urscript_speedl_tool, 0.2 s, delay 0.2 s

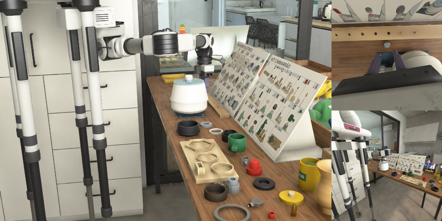R 162 450 1768, -3 100 -1, 32 0 -95, 34. Base. Camera 527, -1 29 96, 100 3 0

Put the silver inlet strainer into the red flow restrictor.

speedl(in_tool([-0.001, -0.004, 0.042, 0.00, 0.00, 0.00]), a=5)
rq_move(176)
set_base([0.000, 0.000, 0.00])
